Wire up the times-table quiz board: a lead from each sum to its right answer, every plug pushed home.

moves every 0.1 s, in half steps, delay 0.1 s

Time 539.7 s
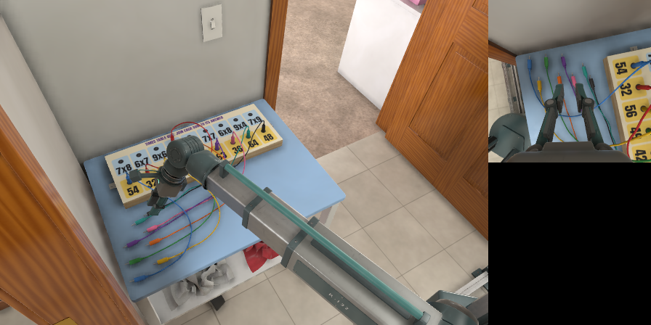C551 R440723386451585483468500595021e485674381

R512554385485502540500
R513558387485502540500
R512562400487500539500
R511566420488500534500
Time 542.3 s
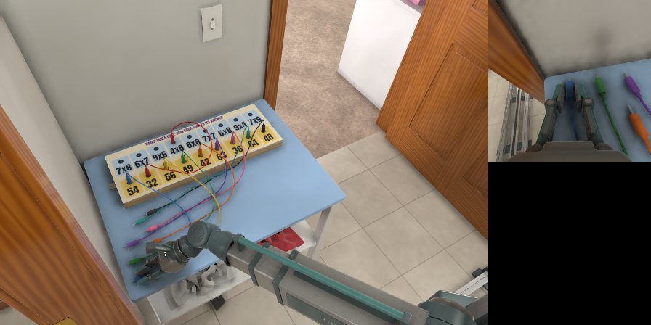C551 R433753350422557474468500595021e497714352

hold
hold
hold
hold
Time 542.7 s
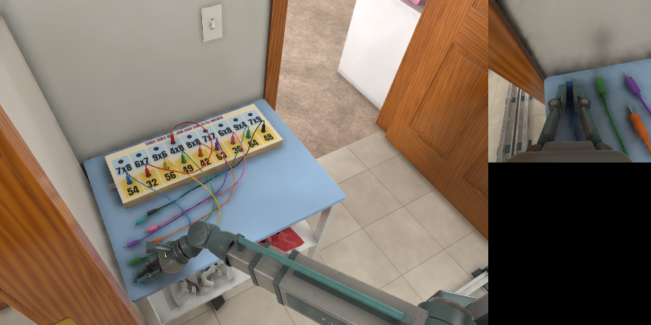C551 R433753350422557474468500595012e497714352

hold
R500478500501500497500
R499452506503500493500
R497420518506500484500
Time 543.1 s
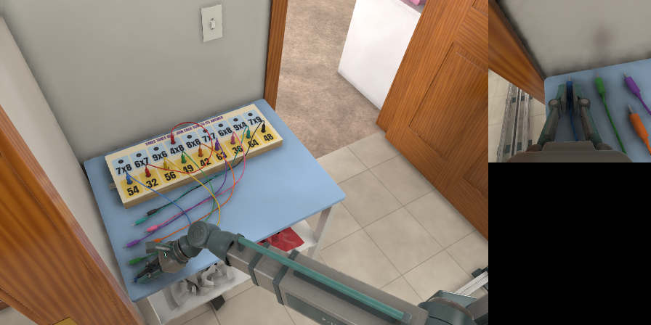C551 R433752351422557474468500595011e497713352

R495400537508500476500
R493390549511500469500
R493386556512500466500
R493386559512500466500
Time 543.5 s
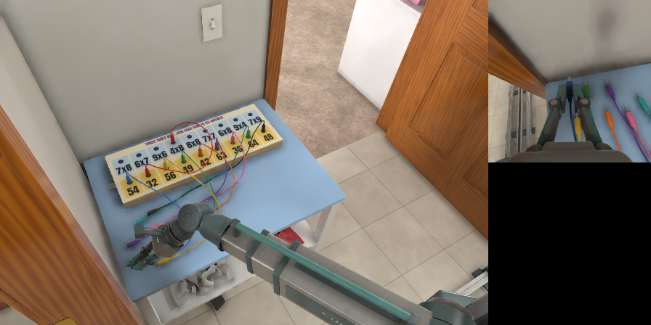C551 R433736356431568476468500595011e493695355

R493388564511500465500
R490402577512500464500
R490418592514498463500
R489438609512498464500
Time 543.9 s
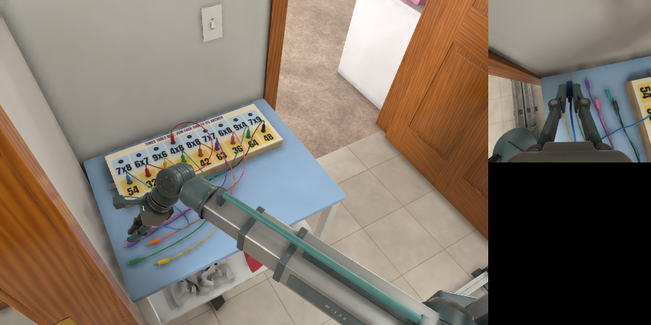C551 R432719365445581481467500595011e482671363

R488454619512500464500
R489466623513500465500
R488470626513500465500
R488474626513498465500
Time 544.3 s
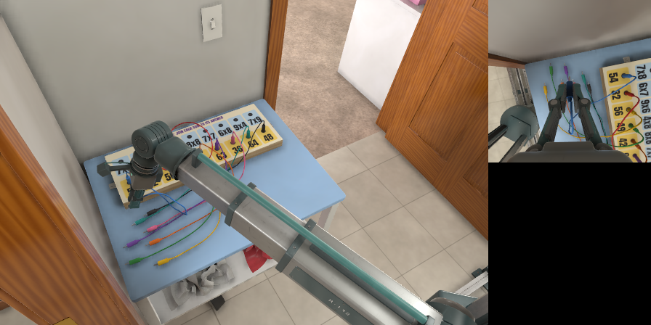C551 R430707387467594488467500594011e468658379

R488478626512498464500
R489484628512500464500
R488492631513500465500
R488498631513500465500
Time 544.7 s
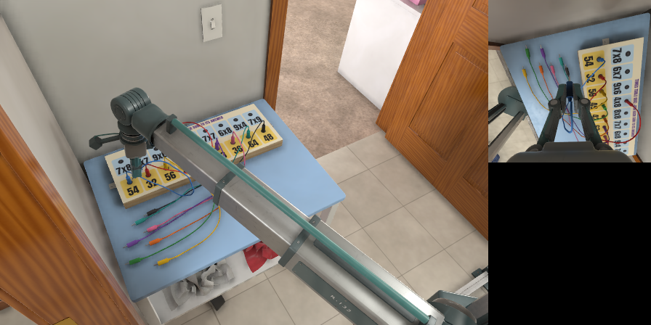C551 R428703407485599494466500594011e454651397

R487504629513500465500
R489504628513498465500
R490506630515498464500
R490506630515498464500
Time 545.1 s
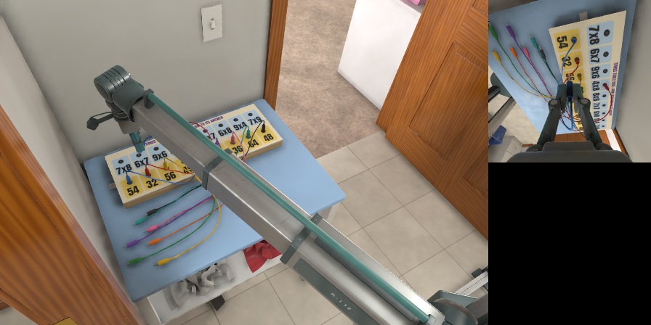C551 R426703433509600503466501594011e440650415

R488512626515500464500
R489536614514500463500
R491564598516500461500
R494594568516498461500
